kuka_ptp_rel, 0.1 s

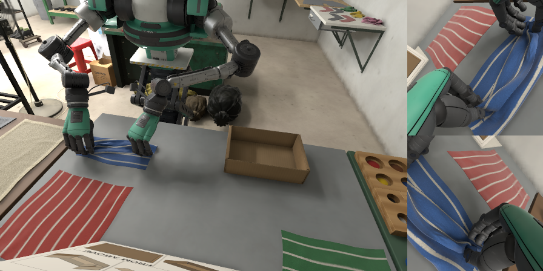R joints 61 31 -63 91 39 -65 34, 586 -64 816, -1 -2 -100, 94 35 -2, 15, tips 16 32 124, 21 62 125, 4 61 125, -13 63 121, -28 61 109. L joints 71 44 -77 99 50 -57 37, 565 110 822, -3 1 -100, -93 38 3, 0, tips 15 -40 126, 22 -52 126, 4 -52 126, -13 -47 121, -28 -49 109. Torso joints 229. Base. Camera 1071 385 1357, -76 -10 -65, -17 98 5

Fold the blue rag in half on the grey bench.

R: PTP_REL {A1 0.07, A2 -0.13, A3 0.01, A4 -0.25, A5 0.04, A6 0.05, A7 -0.11}
R: GRIP(7.4)
R: SET_thumb({thumb_x 0.5, thumb_y 1.6, thumb_z 0.0})
R: SET_index({index_x 0.0, index_y -1.7, index_z 0.0})
R: SET_middle({middle_x 0.0, middle_y -1.2, middle_z 0.0})
R: SET_ring({ring_x 0.0, ring_y -1.2, ring_z 0.0})
R: SET_little({little_x 0.0, little_y -1.6, little_z 0.0})
